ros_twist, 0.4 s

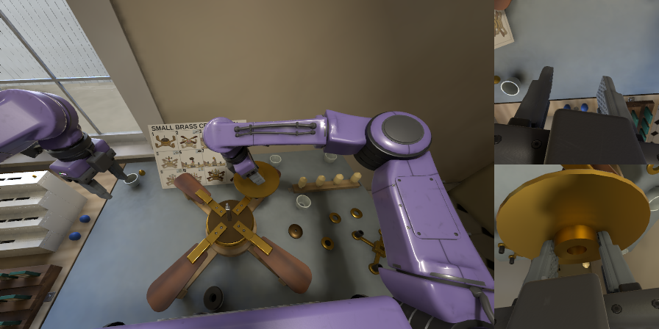R 463 -67 249, 10 -47 -88, 98 21 0, 47. L 411 329 310, 0 0 -100, -97 25 0, 52. Base. Camera 129 -6 675, 66 -6 -75, -9 -100 0

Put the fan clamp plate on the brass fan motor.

right_twist: {linear: {x: -0.150, y: 0.183, z: 0.006}, angular: {x: -0.01, y: -0.01, z: -0.37}}
right_gripper: {position: 0.037}
left_twist: {linear: {x: 0.000, y: 0.000, z: 0.000}, angular: {x: 0.00, y: 0.00, z: 0.00}}
left_gripper: {position: 0.052}
cmd_vel: {linear: {x: 0.000, y: 0.000}, angular: {z: 0.000}}
